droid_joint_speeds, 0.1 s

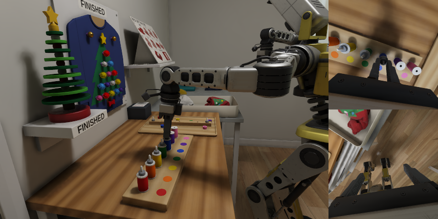R joints 115 48 -87 126 -63 97 -99, 306 -150 245, 0 0 -100, 0 -100 0, 110. L joints 102 113 -100 95 -98 85 -154, 239 628 90, 9 9 -99, 69 -73 0, 19. Torso joints 380. Base. Camera -279 989 356, 80 -54 -27, -58 -82 -5

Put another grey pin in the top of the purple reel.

[0.00, 0.00, 0.00, 0.00, 0.00, 0.00, 0.00, 0.00, 0.00, 0.00, 0.03, 0.00, 0.00, 0.03, 0.00, 0.83, 0.000, 0.000, 0.000, 0.00]
